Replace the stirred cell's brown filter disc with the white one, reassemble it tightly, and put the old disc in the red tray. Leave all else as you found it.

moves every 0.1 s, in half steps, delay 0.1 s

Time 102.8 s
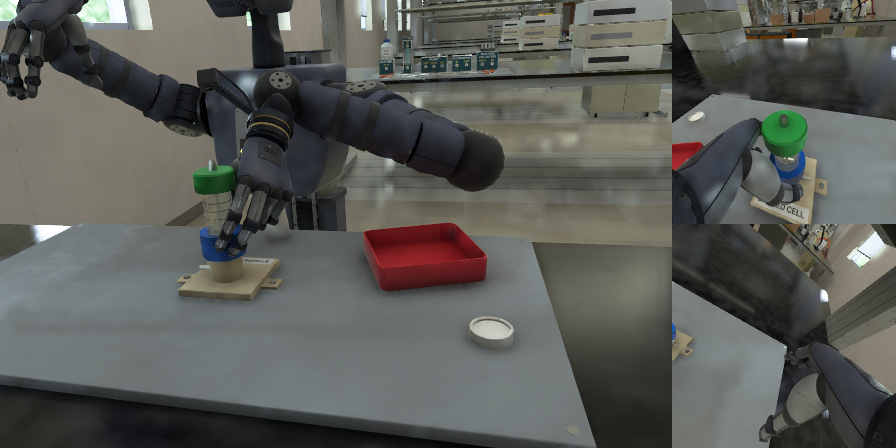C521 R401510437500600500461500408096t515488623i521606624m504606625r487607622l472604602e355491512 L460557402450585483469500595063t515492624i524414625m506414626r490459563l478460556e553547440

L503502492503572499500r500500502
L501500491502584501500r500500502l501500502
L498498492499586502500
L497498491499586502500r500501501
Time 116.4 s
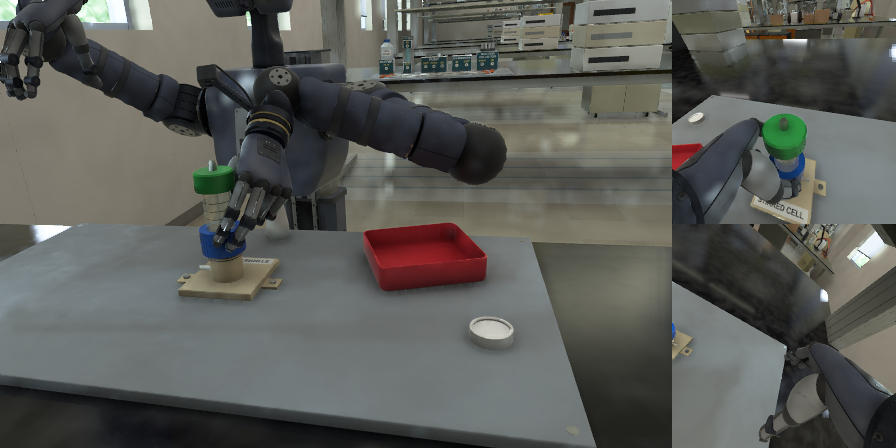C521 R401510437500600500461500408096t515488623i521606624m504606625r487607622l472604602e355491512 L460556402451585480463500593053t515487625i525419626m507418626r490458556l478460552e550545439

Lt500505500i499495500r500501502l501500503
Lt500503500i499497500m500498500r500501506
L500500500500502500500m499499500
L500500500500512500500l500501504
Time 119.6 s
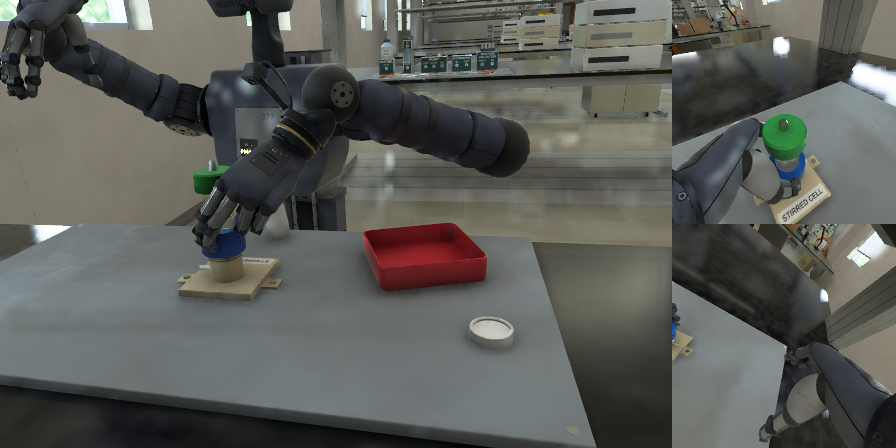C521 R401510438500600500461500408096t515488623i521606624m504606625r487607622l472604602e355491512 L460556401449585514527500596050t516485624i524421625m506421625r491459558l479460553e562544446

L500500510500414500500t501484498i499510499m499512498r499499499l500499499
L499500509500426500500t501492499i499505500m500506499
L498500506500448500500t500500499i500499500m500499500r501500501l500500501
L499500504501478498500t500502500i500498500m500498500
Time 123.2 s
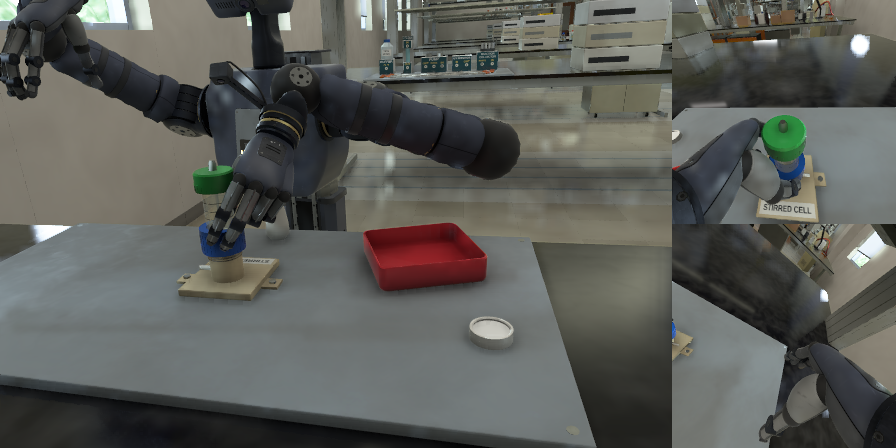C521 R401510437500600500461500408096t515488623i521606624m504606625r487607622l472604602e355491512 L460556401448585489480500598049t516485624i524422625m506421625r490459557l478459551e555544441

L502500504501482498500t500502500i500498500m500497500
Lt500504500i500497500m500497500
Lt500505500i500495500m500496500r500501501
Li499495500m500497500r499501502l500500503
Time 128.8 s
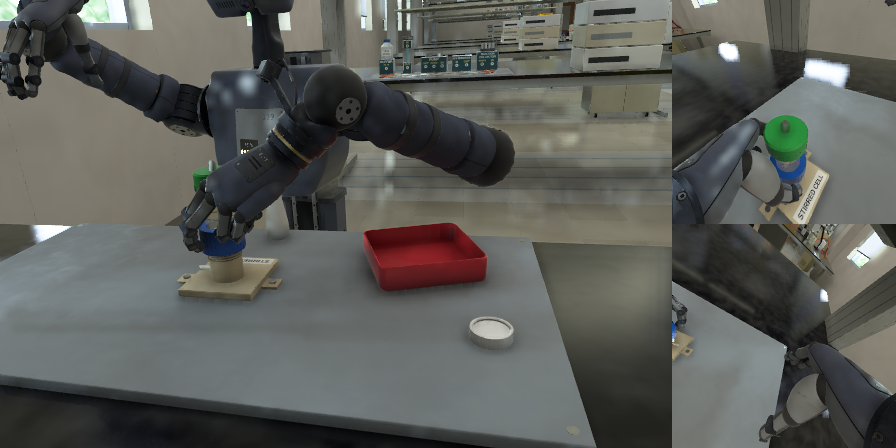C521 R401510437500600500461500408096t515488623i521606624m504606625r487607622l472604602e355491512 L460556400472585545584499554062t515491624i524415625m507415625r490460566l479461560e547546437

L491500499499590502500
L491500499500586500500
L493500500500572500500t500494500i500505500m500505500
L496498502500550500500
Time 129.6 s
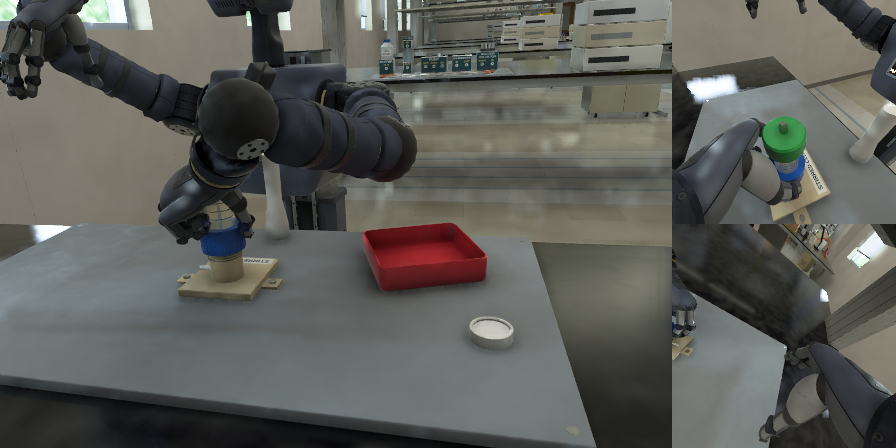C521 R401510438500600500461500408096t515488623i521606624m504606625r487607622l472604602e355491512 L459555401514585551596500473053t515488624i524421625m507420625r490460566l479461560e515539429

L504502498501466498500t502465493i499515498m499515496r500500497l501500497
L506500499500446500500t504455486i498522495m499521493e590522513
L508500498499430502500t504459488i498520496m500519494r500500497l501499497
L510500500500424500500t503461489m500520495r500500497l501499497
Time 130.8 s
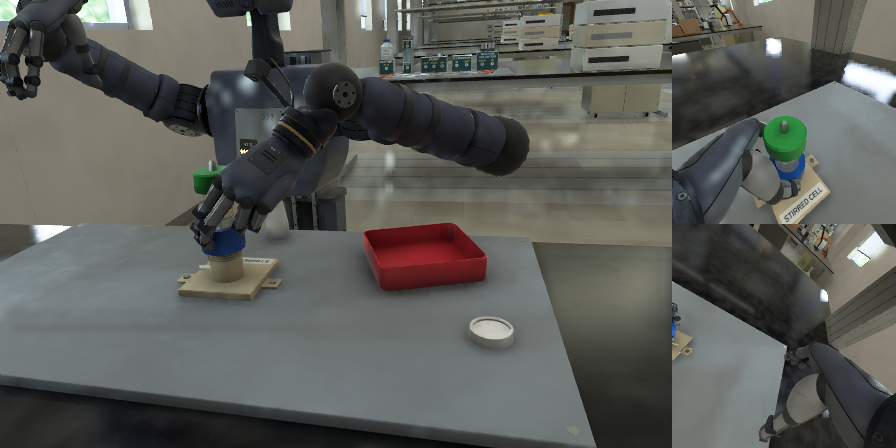C521 R400510438500600500461500408096t515488623i521606624m504606625r487607622l472604602e355491512 L460555401450585518534500594049t515485624i524421626m507420626r490459557l479459552e563543446

L503500509499422497500t502477496i498515498m499515497e475486480
L502498508499424497500m499515496r500499499
L502496508500436500500r500498499
L503496507500454500500m500514497
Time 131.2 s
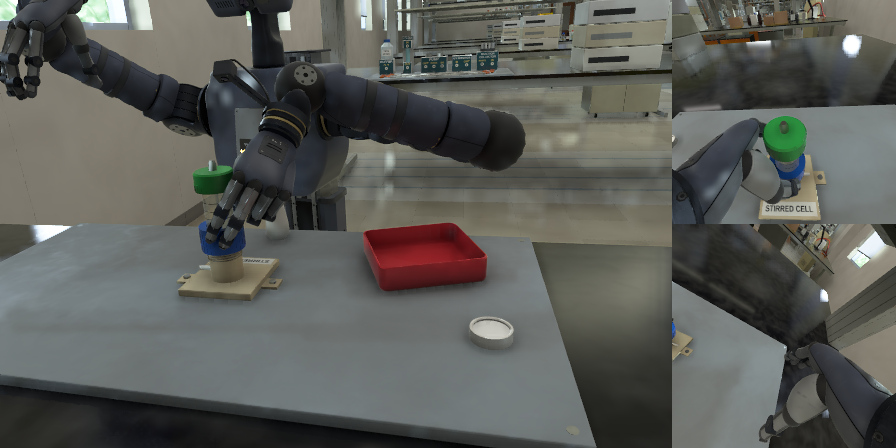C521 R400510437500600500461500408096t515488623i521606624m504606625r487607622l472604602e355491512 L460555401448585492484500599048t515485624i525422626m506421626r490458556l478458551e557541443

L502496504499474497500t502479496i498514497
hold
Lt502480497i498512498m499512497
Lt501481497
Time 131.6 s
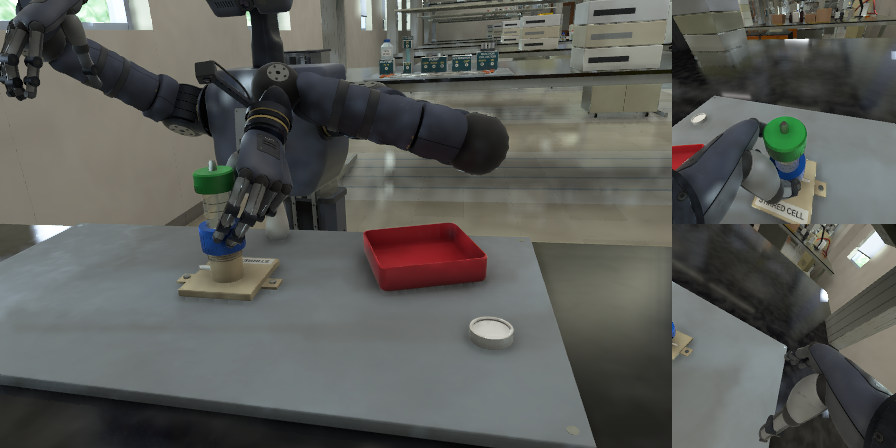C521 R400510437500600500461500408096t515488623i521606624m504606625r487607622l472604602e355491512 L460555401451585480463500593049t515485624i524422625m507421626r490457556l478458551e551541439

L503496502500498500500
hold
hold
L503498502t501490499i499506499m500506499
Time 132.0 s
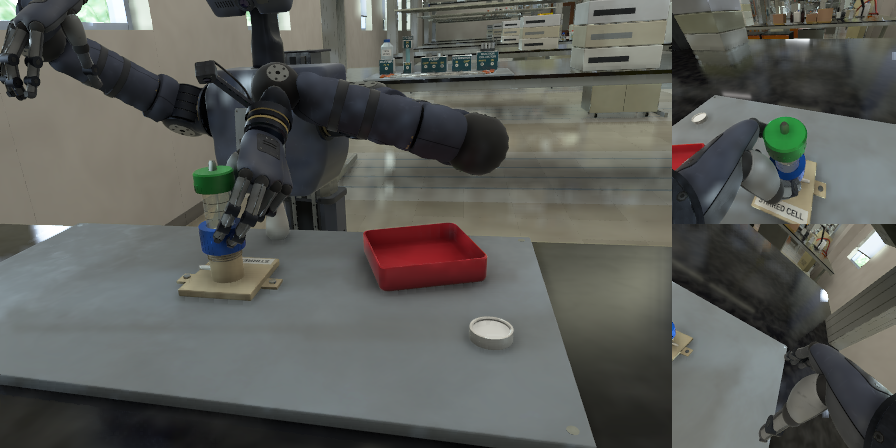C521 R401510437500600500461500408096t515488623i521606624m504606625r487607622l472604602e355491512 L460555401450585480463500593049t515486624i524422626m506422626r490457556l478458551e551541439

L503502502501502498500t501500500i501500500m500501500
L503502502501512498500t500501500i500498500m500499500
L503500499501528498500t500503500i500498500m500497500
L502502497501552498500t499504500i499497500m500497500
L502502494501572498500t499505500i499495500m500495500r500501502l500501501
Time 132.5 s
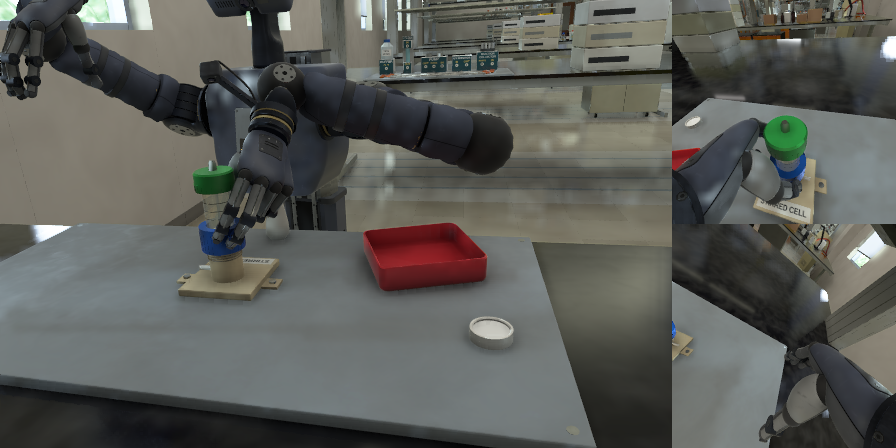C521 R401510438500600500461500408096t515488623i521606624m504606625r487607622l472604602e355491512 L461555402449585488477500597055t516488625i525419626m506418626r490457556l478458551e557542442

L501500491500582500500r500504504l501503503
L498498489502586501500t500501500r500501505l500502505
L498498489502588501500r500501503e497504498
L495498489499588502500i500501500m500500499r500500502l500500502
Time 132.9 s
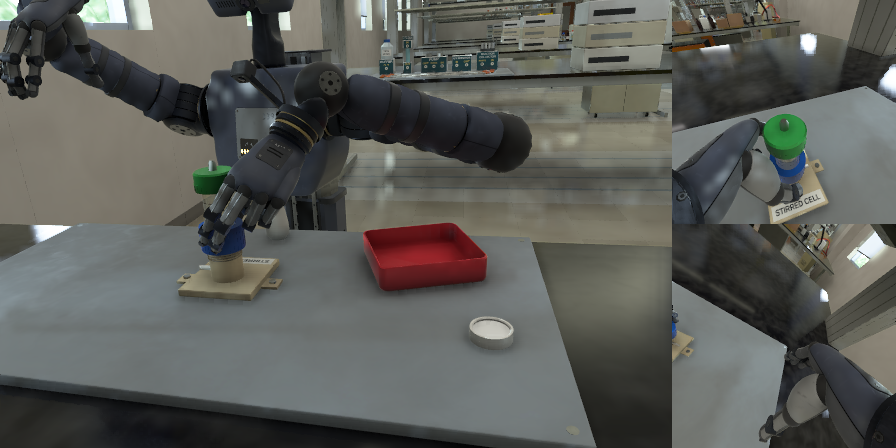C521 R401510438500600500461500408096t515488623i521606624m504606625r487607622l472604602e355491512 L461556401452585521538498593063t515492625i524414626m506414626r490459560l478461555e562543446

L492498490498588503500r500500502l501500502
L492500494501590503500r500500502
L491500496500592500500r500500502
L489498498499592502500r500500502l500500502
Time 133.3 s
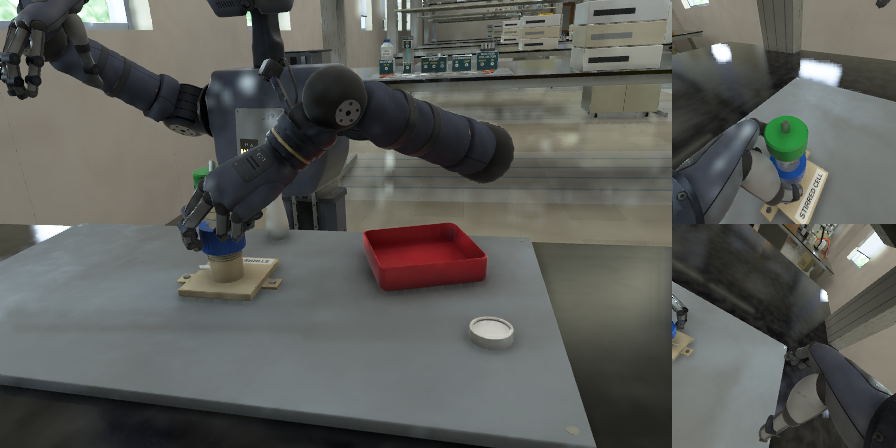C521 R401510438500600500461500408096t515488623i521606624m504606625r487607622l472604602e355491512 L460556400474584547587499549062t515492625i524415626m506414625r490459563l479461557e545545436

L488498499499588502500r500500502
L490500500498584499500t500498500i500502500m500502501r500501503l500500502
L494500501498566499500t500490500i500504500m500510501
L497500501500542500500t500496500i500504500m500505500r500500501
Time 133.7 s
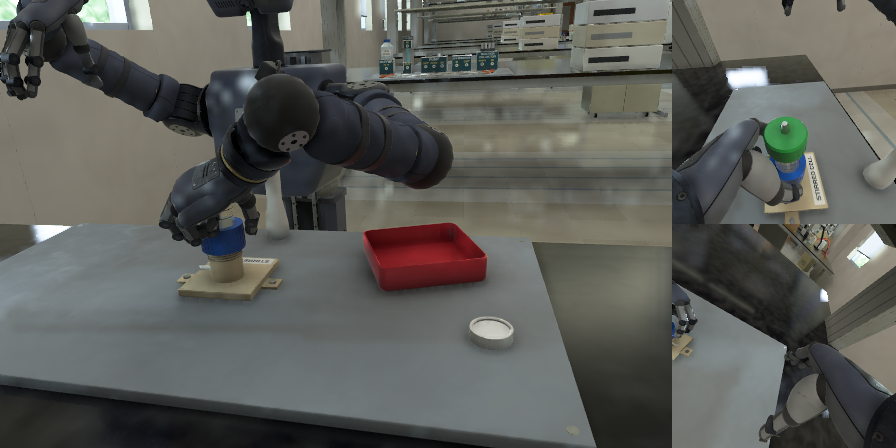C521 R401510437500600500461500408096t515488623i521606624m504606625r487607622l472604602e355491512 L459555401507585553599500487060t515491625i524416626m506416625r490460566l478461559e520540430

L500500500498522499500t499501500i500505500m500506500
Li500505500m500501500
L501500498498492499500t499500500i500501500
L504500498501478498500t500485498i500505499m500507498r500500499l500500499e538508504
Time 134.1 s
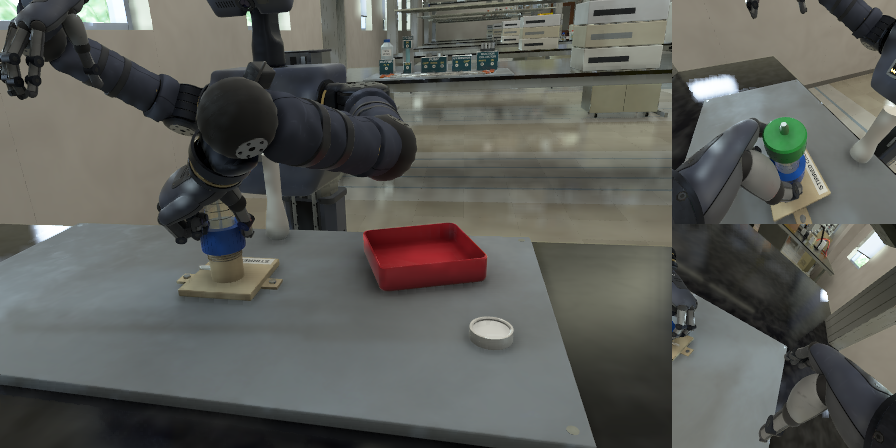C521 R401510438500600500461500408096t515488623i521606624m504606625r487607622l472604602e355491512 L459555401514585551596500473054t515490625i524421626m506421626r490460566l478461560e515538429

L508500498500458500500t502468494i499513498m500515496r500500497l501500497
L510502500500440500500t504455486i498521495m499521492
L509500501500428500500t504460489i498519496m499520494r500500497l501499497e611524525
L509500501500422500500t504463490i498520496m499521494r500500497l501500498
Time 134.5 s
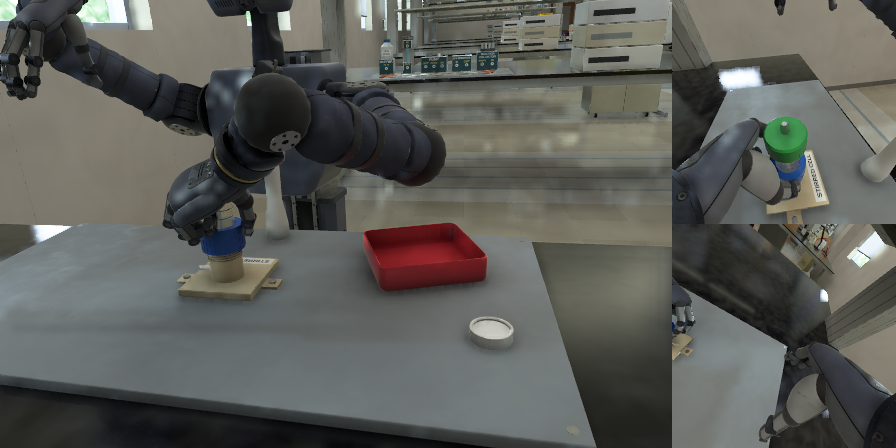C521 R401510438500600500461500408096t515488623i521606624m504606625r487607622l472604602e355491512 L460555400499585553600500502048t514486624i524423625m506422625r490460564l479461557e529542431

L509500501500420500500t504467492i498517497m500518495r500500497l500500498
L509500504500420500500t503473494i498514497m500515496r500500497l500500498
L508500506500420500500t503479496i498511498m500512497r500500497l500500498
L507500507500420500500t502484498i499509499m500510498l500499498
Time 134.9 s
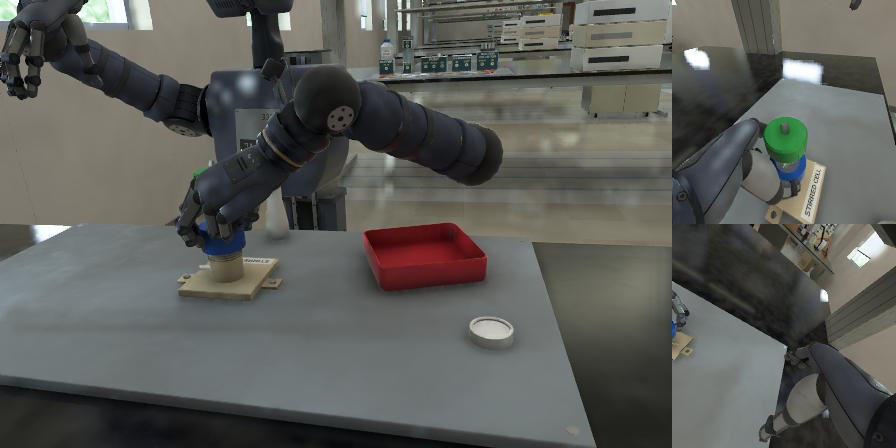C521 R401510438500600500461500408096t515488623i521606624m504606625r487607622l472604602e355491512 L460555400467585542578499563049t514486624i524422625m506422625r490460560l479460554e555544442

L507500507500420500500t502486498i499508499m500509498r500499498l500499498
L506500509500420500500
L505500511500420500500t502484498i499510499m500511498r499499498l500499499
L502500511501420498500t502480497i498512498m500513497r499499499l500499499
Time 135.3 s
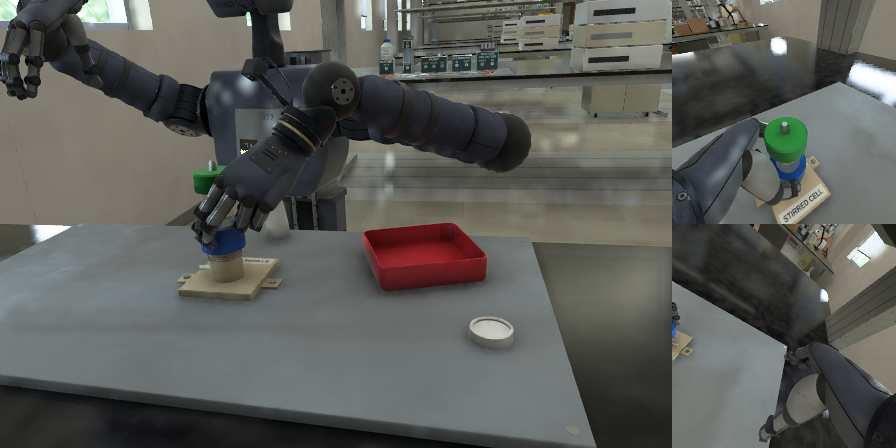C521 R401510437500600500461500408096t515488623i521606624m504606625r487607622l472604602e355491512 L460555401449585516530500596050t515486624i524422625m506422625r491459558l479459552e563541446

L500500510501422498500t502477496i498514498m499515496e466486475
L500498510498426499500r500498499
L500496507498442499500
L499496504500462500500
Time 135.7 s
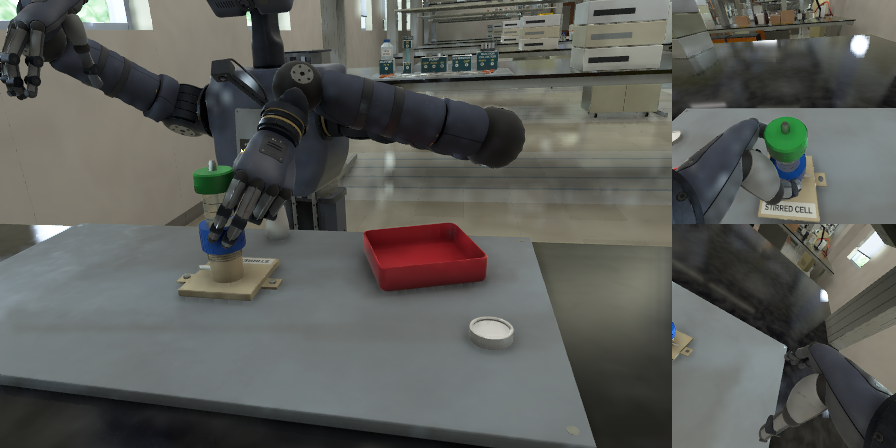C521 R401510437500600500461500408096t515488623i521606624m504606625r487607622l472604602e355491512 L461555401449585487475500597049t516486624i524422625m506422625r490458556l478458551e555540441

L499496504500480500500
L501498503
hold
Lt500478496m500513497
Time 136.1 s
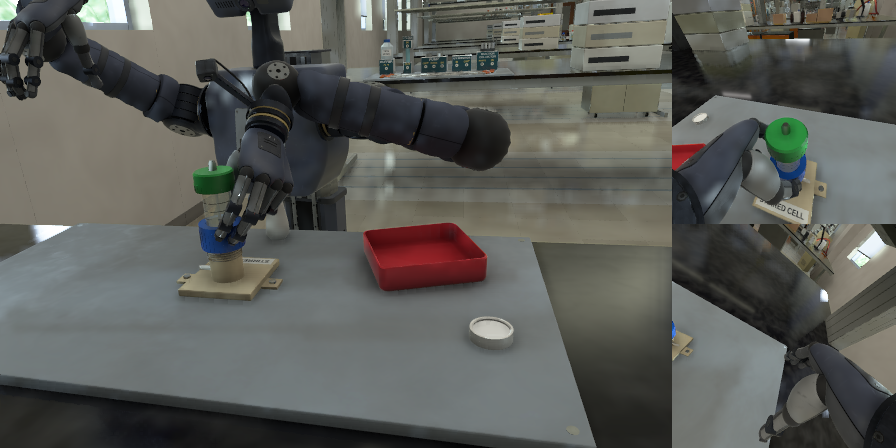C521 R401510437500600500461500408096t515488623i521606624m504606625r487607622l472604602e355491512 L461555401450585480463500593049t516486624i524422626m506423625r490457556l478458551e552539439

hold
L501492503
L501482503
L500474500
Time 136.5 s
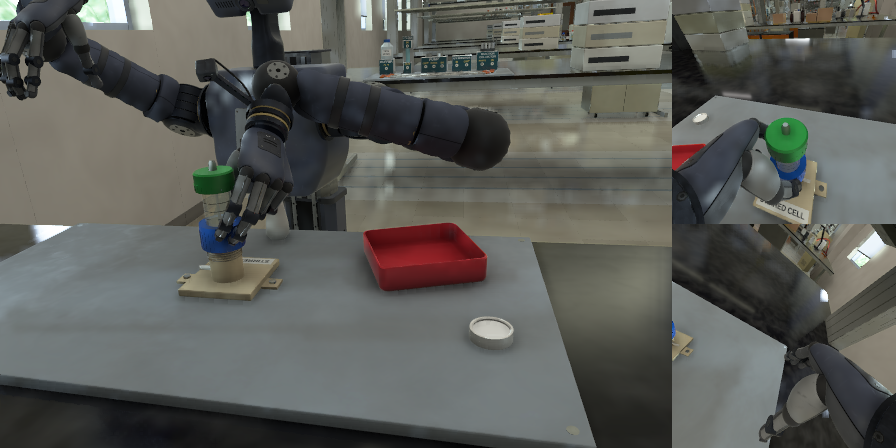C521 R401510437500600500461500408096t515488623i521606624m504606625r487607622l472604602e355491512 L461554402451585480463500593049t516487624i523422626m506423625r490457556l478458551e551539439

L500472500t500478497i499512498m501512497
L500468500
L501462498
L500460500
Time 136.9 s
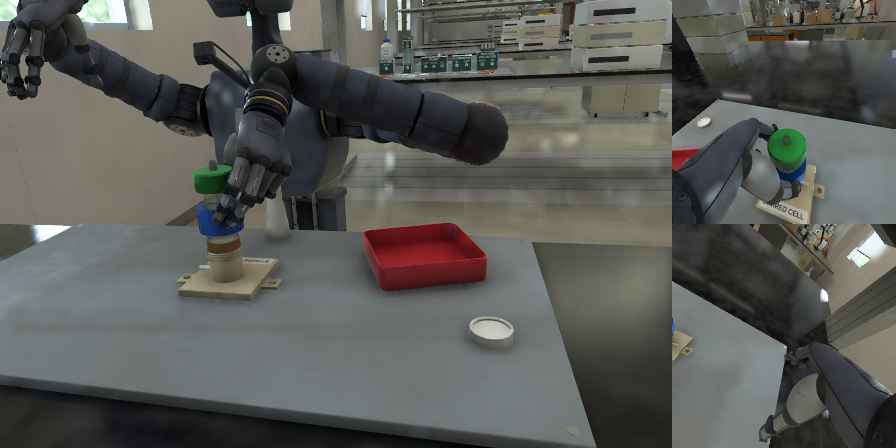C521 R401510438500600500461500408096t515488623i521606624m504606625r487607622l472604602e355491512 L461548402451585480463500593049t515487624i524423625m506423625r490457556l478458551e550537438

L498458499
L491456492501502498500e481476492
L480454479500506500500e475476490
L460472456500514500500e466488486
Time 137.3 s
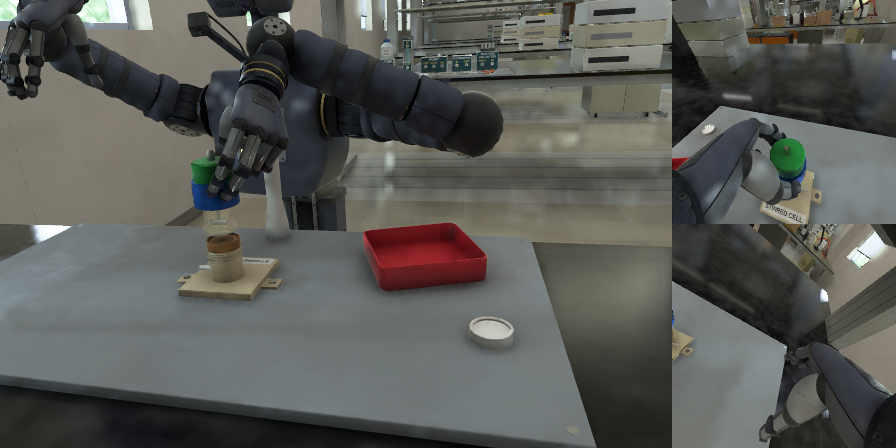C521 R401510438500600500461500408096t515488623i521606624m504606625r487607622l472604602e355491512 L459538400451585481464500593049t514487624i524423625m507423625r490457556l478458551e546531436

L439496434500520500500e456500482
L429512423500524500500e452508482
L429520423499524502500e445512482
L442534436499520502500e456516487
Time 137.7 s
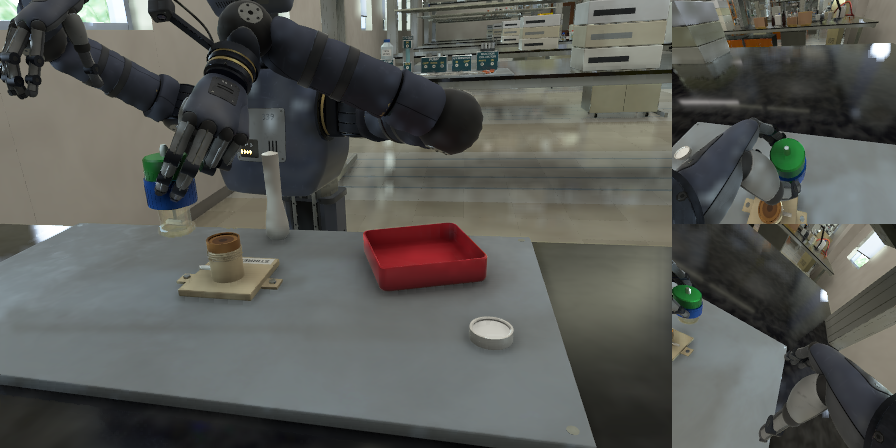C521 R401510437500600500461500408096t515488623i521606624m504606625r487607622l472604602e355491512 L446537386449585490479499598049t514487624i524423625m507423625r490457556l478458551e535532432

L458550455497514501500i499510498
L478562475
L493566493499502502500
L500564500t502478496
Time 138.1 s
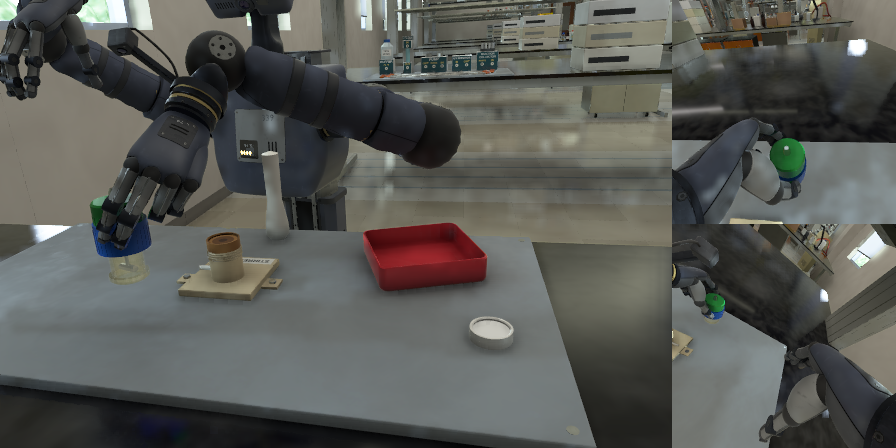C521 R401510437500600500461500408096t515488623i521606624m504606625r487607622l472604602e355491512 L438548378448585494488500599049t514487624i524423625m507423625r490457556l478458551e532538431

L502558501
L502546501
L502532501
L499530502
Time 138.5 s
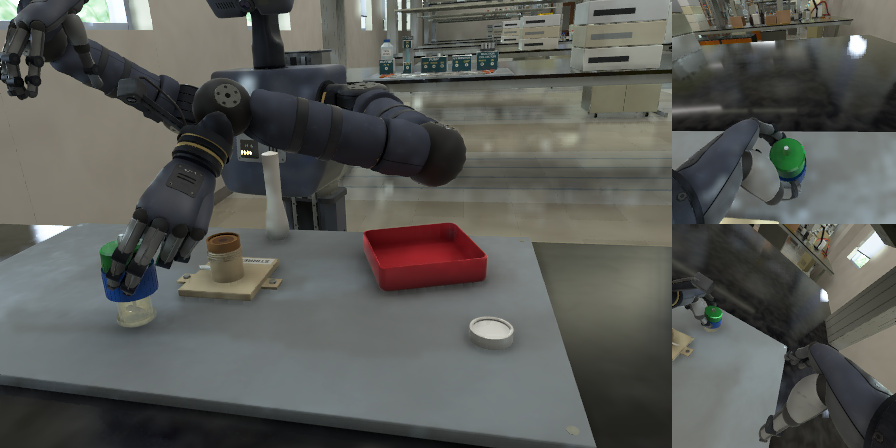C521 R401510437500600500461500408096t515488623i521606624m504606625r487607622l472604602e355491512 L439559378448585494488500599049t515487624i524423625m507423625r490457556l478458551e534543432

L500538500e509510504
L502538501t502477496i498511498m499512497
L502528501t502480498i499509499m499510498
L500516500t501492499i500504499m500504499
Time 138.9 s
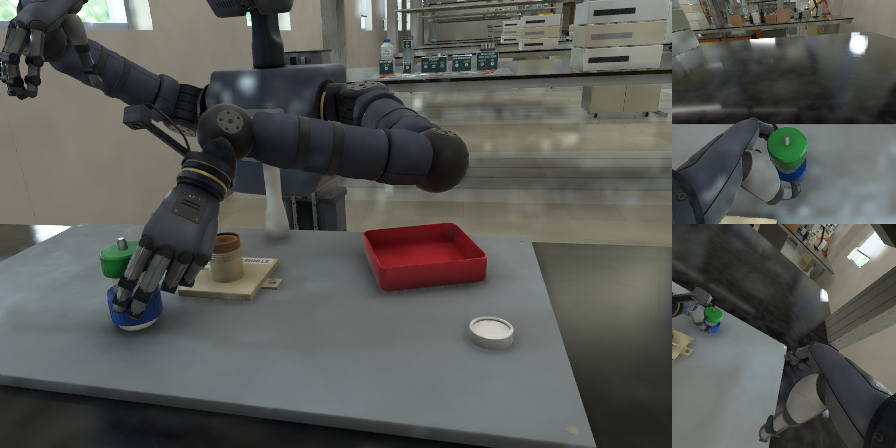C521 R401510437500600500461500408096t515488623i521606624m504606625r487607622l472604602e355491512 L439567378448585494488500599049t515487624i524423625m506423625r490457556l478458551e535546433

Lt500501500i501500500m501499500
L499500502t499502500i500498500m501498500
Lt499502500i500497500m500497500
Lt500503500i500496500m500496500
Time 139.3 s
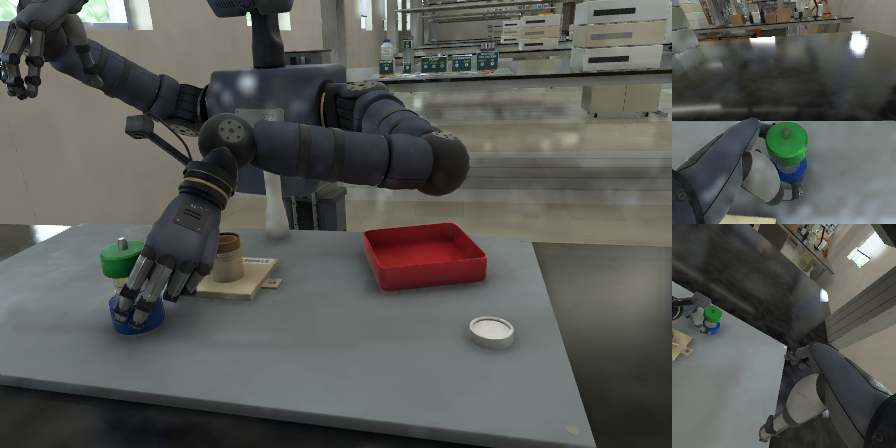C521 R401510438500600500461500408096t515488623i521606624m504606625r487607622l472604602e355491512 L439569378448585494488500599054t515490624i524421625m507421625r490457556l478458551e535546433

L500500500t500506500i500492500m500491500r500502503l500500502
Lt500504500r500503504l500501503
Lt500502500i499495500r500502506l501503504
Ll501502505
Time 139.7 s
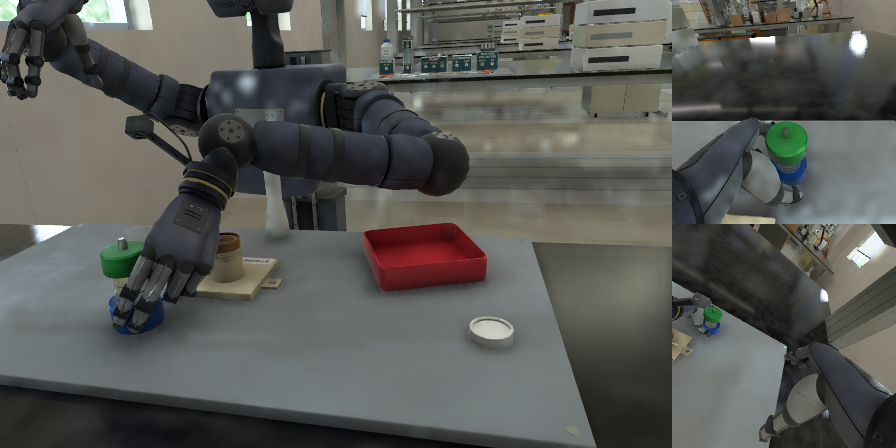C521 R401510438500600500461500408096t515488623i521606624m504606625r487607622l472604602e355491512 L439569378448585494488500599067t515495624i524413625m507412625r490460560l478460554e535547433

Lt500499500l500500503
Lr500500502l500500503
Lr500500502
Lr500500502
Lr500500502l500500501
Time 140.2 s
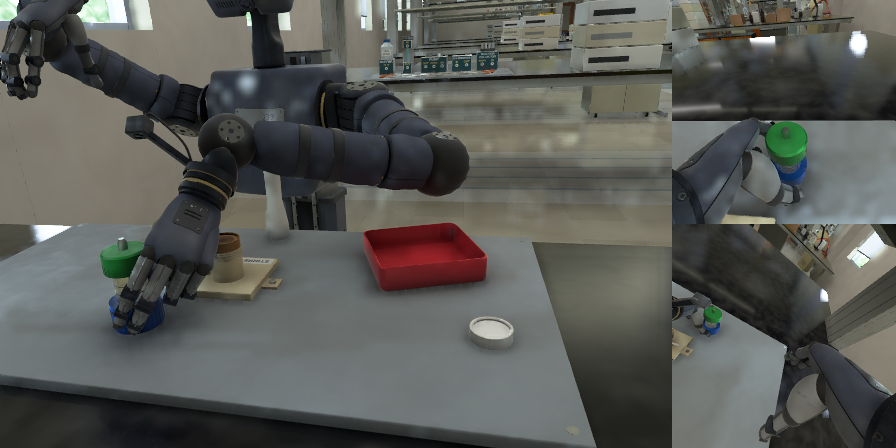C521 R401510438500600500461500408096t515488623i521606624m504606625r487607622l472604602e355491512 L439569378448585494488500599067t515494624i524413625m507412625r490460565l478461559e535547433

hold
L507492500
L516482501
L530466506
L545452509499500497500
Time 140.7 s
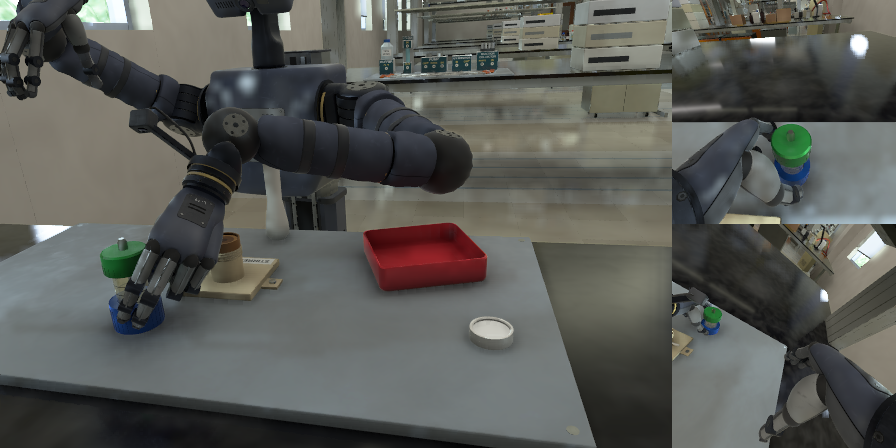C521 R401510437500600500461500408096t515488623i521606624m504606625r487607622l472604602e355491512 L442565378448585494488500599067t515494624i524413625m507412625r490460566l478461559e538545434

L549448521501504488500
L546452536500506478500t500498500i500503500m499503500
L540464552500508464500t500495500i500505500m499505500
L531476565503510453500i500505500m500505500
